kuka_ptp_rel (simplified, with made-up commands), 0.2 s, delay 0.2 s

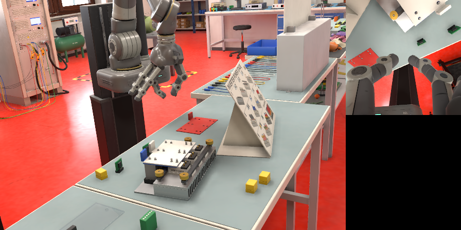R joints -4 11 -14 119 -16 66 71, 463 -64 245, -10 1 -99, -18 -98 1, 18, tips 0 -22 176, 30 124 157, 0 20 178, -30 125 157. Torso joints 783. Base. Camera 1519 -767 606, -78 53 -34, 58 81 -8

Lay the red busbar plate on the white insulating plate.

PTP_REL {A1 -4.87, A2 -1.20, A3 5.06, A4 4.37, A5 -3.48, A6 -1.23, A7 -6.34}
GRIP(18.0)
